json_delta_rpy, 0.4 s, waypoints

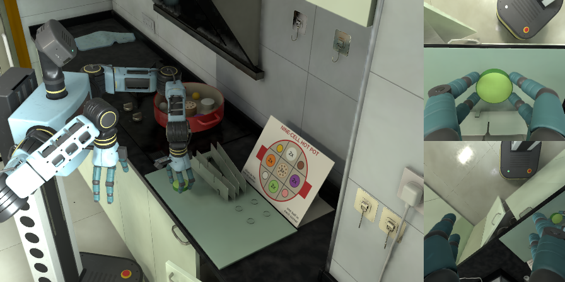R 329 -294 338, 0 1 -100, 0 100 1, 112, tips 19 -66 131, 19 66 131, -19 66 131, -19 -66 131. L 437 28 83, 1 0 -100, -67 75 -1, 43, tips 19 30 131, 19 -30 131, -19 -31 131, -19 30 131. Base. Camera 784 -1273 1213, -14 80 -58, 98 18 0

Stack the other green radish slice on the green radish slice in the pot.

{"right": {"position": {"x": -0.3, "y": 1.5, "z": 0.5}, "rotation": {"roll": -0.2, "pitch": 0.0, "yaw": 0.0}, "thumb": {"thumb_x": 0.0, "thumb_y": 0.1, "thumb_z": 0.0}, "index": {"index_x": 0.0, "index_y": -0.1, "index_z": 0.0}, "middle": {"middle_x": 0.0, "middle_y": -0.1, "middle_z": 0.0}, "ring": {"ring_x": 0.0, "ring_y": 0.1, "ring_z": 0.0}}, "left": {"position": {"x": -33.2, "y": 146.4, "z": 50.0}, "rotation": {"roll": 0.2, "pitch": 0.3, "yaw": 0.0}, "grip": 0.25, "thumb": {"thumb_x": 0.0, "thumb_y": -1.8, "thumb_z": -0.2}, "index": {"index_x": 0.0, "index_y": 3.5, "index_z": -0.7}, "middle": {"middle_x": 0.0, "middle_y": 3.6, "middle_z": -0.6}, "ring": {"ring_x": 0.0, "ring_y": -3.7, "ring_z": -0.7}}, "base": {"forward": 0.0, "left": -0.1, "turn_left": 0.0}}
